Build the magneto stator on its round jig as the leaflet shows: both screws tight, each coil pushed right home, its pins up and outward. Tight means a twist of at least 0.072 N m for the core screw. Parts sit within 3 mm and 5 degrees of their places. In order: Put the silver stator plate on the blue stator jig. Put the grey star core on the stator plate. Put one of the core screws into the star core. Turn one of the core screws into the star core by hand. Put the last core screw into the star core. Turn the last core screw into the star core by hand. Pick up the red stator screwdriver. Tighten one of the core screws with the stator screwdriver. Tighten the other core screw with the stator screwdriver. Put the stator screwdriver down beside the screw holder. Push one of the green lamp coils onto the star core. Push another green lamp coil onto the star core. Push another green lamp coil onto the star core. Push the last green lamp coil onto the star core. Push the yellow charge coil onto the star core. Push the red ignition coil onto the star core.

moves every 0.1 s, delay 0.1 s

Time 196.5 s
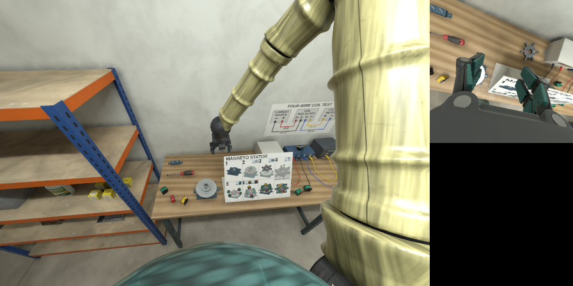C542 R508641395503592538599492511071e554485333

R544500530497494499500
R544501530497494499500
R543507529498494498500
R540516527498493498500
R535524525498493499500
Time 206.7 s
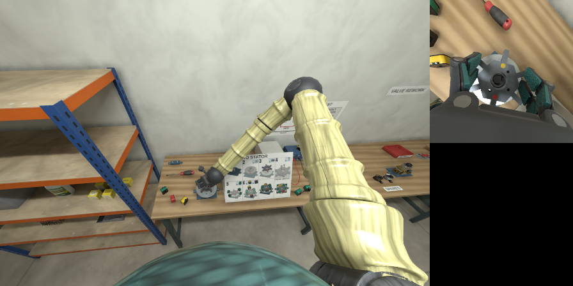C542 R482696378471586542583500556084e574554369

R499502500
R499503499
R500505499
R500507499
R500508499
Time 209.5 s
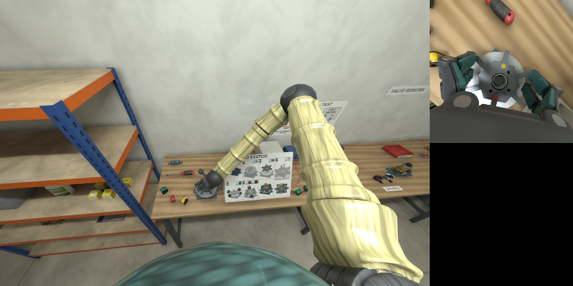C542 R482701378471586542583500556099e573559370

R490475502499499499492e484469496
R477479504497498497500e465466497
R463485506496497495492e445467497
R453490508495497494500
R449493509495496493492e429475492
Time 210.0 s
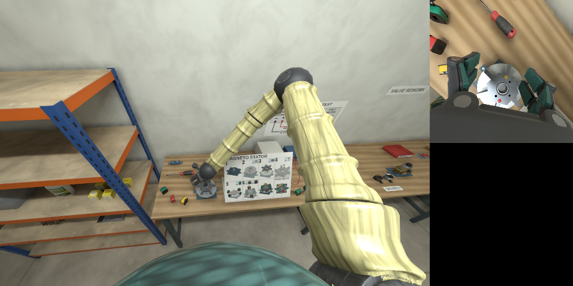C542 R472691380473588539581499559082e559545369

R447494509494496493500e433483490
R447494509494496494492e431484485
R450496511494496494500e443493487
R454497515494496494492e461505493
R463503524494495494500e483522503
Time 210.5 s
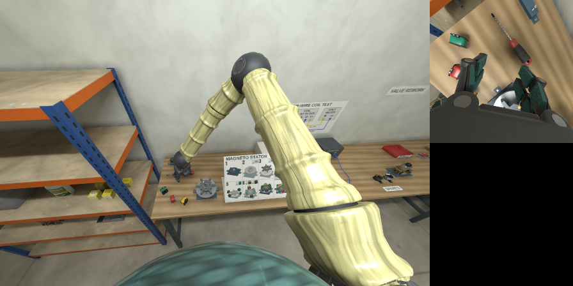C542 R444689385482595527576496565066e523536363

R475509535494495495492
R485515544493495495500
R490517550493495495492
R490518551494495495500
R490518550494496495493
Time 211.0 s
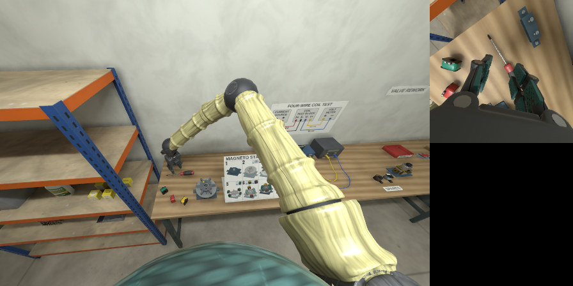C542 R430693405491599513569497572040e521557368

R491518549494496495500
R493517547495496495500
R495513537497496496497
R497509525498497498500
R498504513
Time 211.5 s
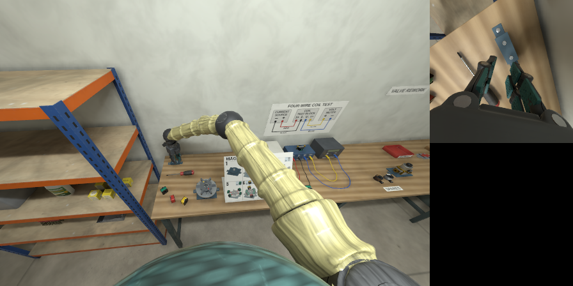C542 R426702430499600500563500578030e512587367

R499501504
R500500500501500499500
hold
R500500500
R500499500501500500497
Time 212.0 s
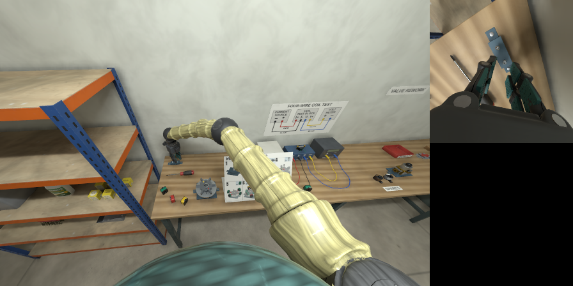C542 R425704433500600499562500578030e509591366

R501501500
R501504500500500500495
R501508500
R502512500
R502513500
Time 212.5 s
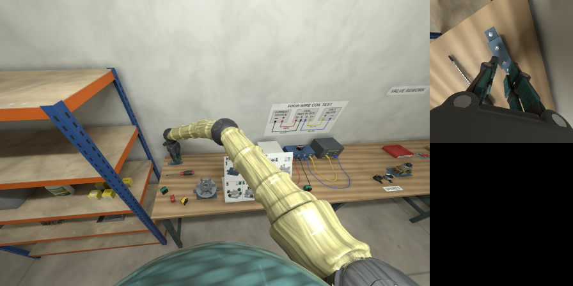C542 R426705433500600500562500578023e509592366

R501513500500500501500
R500509500
R500505500500500500500
R500502500
hold
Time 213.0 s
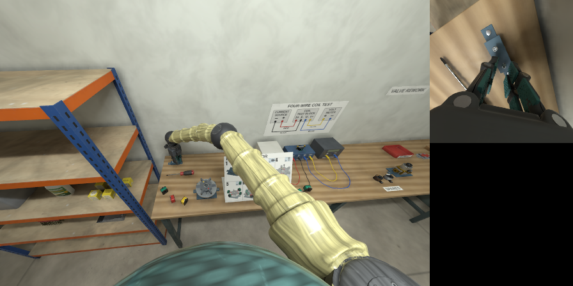C542 R426711433500600500562501578023e508597365

hold
R500500499500500500477
hold
hold
hold
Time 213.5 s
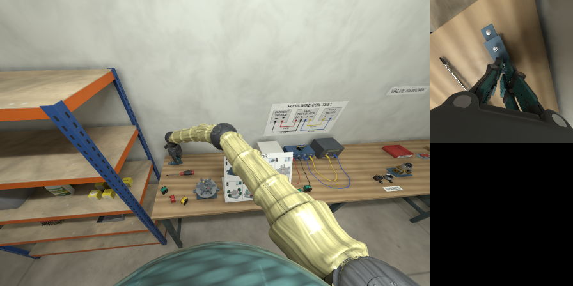C542 R426711433500600500562500578008e508597365

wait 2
R500496500
R500491500500499500500
R502482499500494500500
R505475496500488500500e513475507
R514474488500477500500e526466510
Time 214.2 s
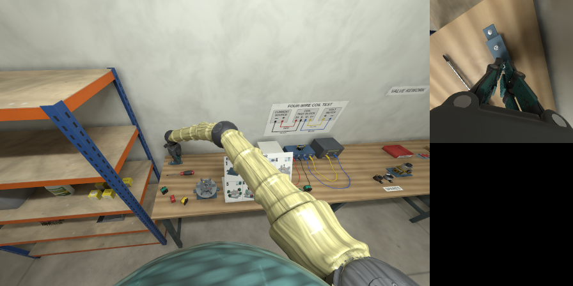C542 R427706433500600500557500582007e511590367

R524478479499467500500e537465512
R534484472499461500500
R540489467499458500500
R542491464499457499500
R542491463499457499500
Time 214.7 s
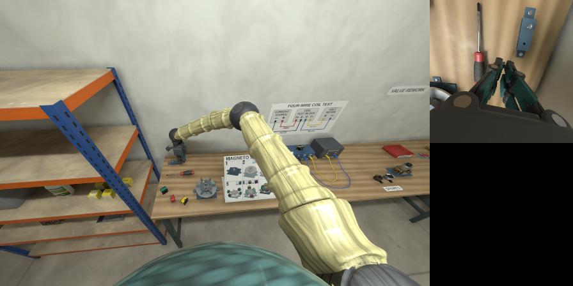C542 R440697421499600501502499600007e530575372

R541491464499457499500
R542492465498457499500
R543492464498457499500e544482498
R542492464499457499500
R540492464499457499500
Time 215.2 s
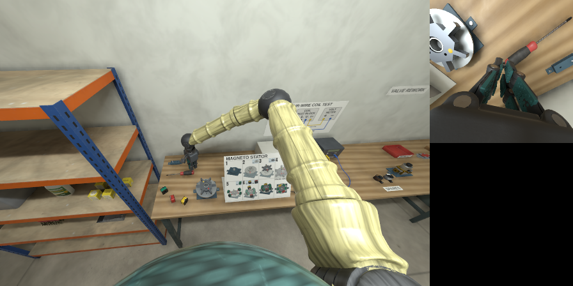C542 R463692402499600501429499571007e556564372

R539494466499457499500
R533500472499459499500
R524506480499462499500
R513510489499471499500
R504510496499482500500
